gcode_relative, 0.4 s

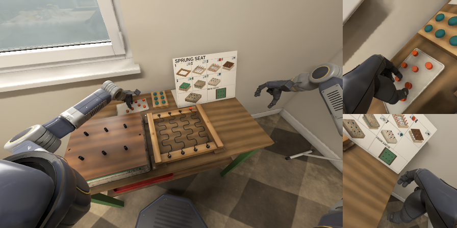R 654 -353 172, 0 0 -100, 90 43 0, 72, tips 15 3 125, 23 90 126, 6 91 126, -10 40 66, -21 39 60. L 599 371 47, 0 0 -100, -97 -24 0, 14, tips 15 -26 125, 15 -67 126, 6 -43 74, -10 -40 66, -22 -39 59. Base. Head 11 50. Camera 110 15 611, 63 13 -77, 19 -98 0

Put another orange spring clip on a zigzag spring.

T1 G91 G1 X0.0 Y0.0 Z0.0 A0.0 B0.0 C0.0 S72.7
T2 G91 G1 X0.0 Y-0.2 Z-11.6 A0.0 B0.0 C0.0 S13.8
